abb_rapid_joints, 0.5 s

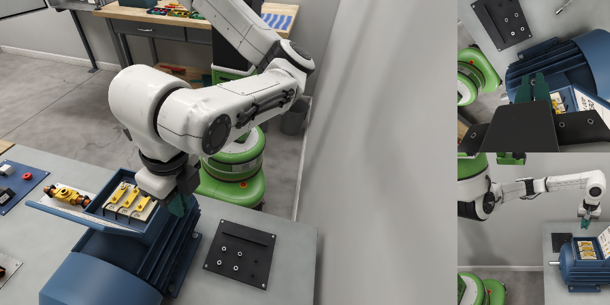R joints -78 64 75 98 -64 -106 -96, 742 223 278, 0 0 -100, 99 -12 0, 9. Torso joints 561. Base. Camera 928 402 664, -64 -27 -71, -39 92 0
MoveAbsJ [-78.1,63.6,75.5,97.7,-64.4,-106.1,-95.7], vmax, fine, tool0;
g_MoveTo 9.2;
Set_torso [561.2];
Set_base [0.0,0.0,0.0];

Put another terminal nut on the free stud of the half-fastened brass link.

MoveAbsJ [-64.7,70.5,82.0,102.6,-72.2,-101.6,-148.3], vmax, fine, tool0;
g_MoveTo 0.2;
Set_torso [563.0];
Set_base [0.0,0.1,0.0];
